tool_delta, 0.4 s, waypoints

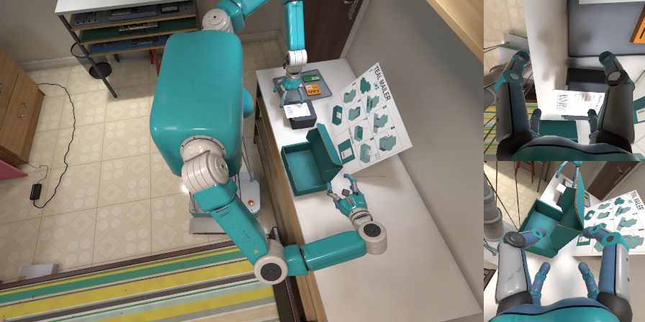R 332 796 308, -8 47 88, 97 22 -3, 74, tips 0 -44 123, 44 0 123, 0 44 123, -44 0 123. L 210 901 811, 0 100 -1, 52 0 85, 126, tips 0 70 123, 70 0 123, 0 -69 124, -70 0 123. Base. Camera 1014, -1 89 46, 100 1 0

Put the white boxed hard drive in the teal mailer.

R500500500500500500501t500500500i500500500m500501500r501500500 L551640532500501497499t500500500i500500500r500500500 B500500500
